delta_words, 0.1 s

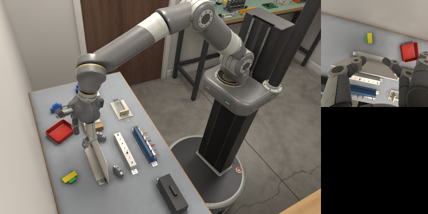R -224 758 602, -20 97 -15, -63 0 78, 45, tips 0 -35 176, 30 122 160, 0 33 178, -30 125 157. Camera 1831, 6 70 71, 100 -9 0

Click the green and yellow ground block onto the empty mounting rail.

R left 21 down 46 near 37 tipnear 2 ccw 3 tipleft 2 open 1t500499500i500503497m500501500r500500500
